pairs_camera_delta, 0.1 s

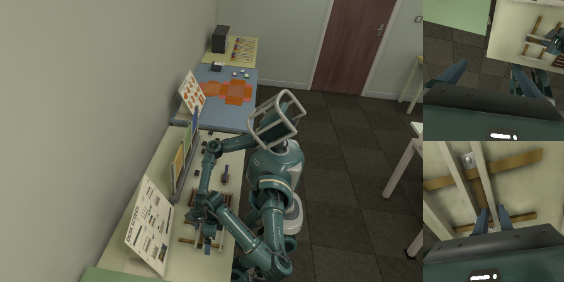R -64 466 1598, -5 81 58, -99 -14 10, 23. L -5 382 1166, -5 81 58, 16 -57 81, 110. Base. Camera 1342, 5 -81 -58

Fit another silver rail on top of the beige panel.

R: position x=+0 y=+0 z=+0 rotation rx=+0.0 ry=+0.0 rz=+0.0 grip=-23 | base forward=+0 left=+0 turn_left=+0.0
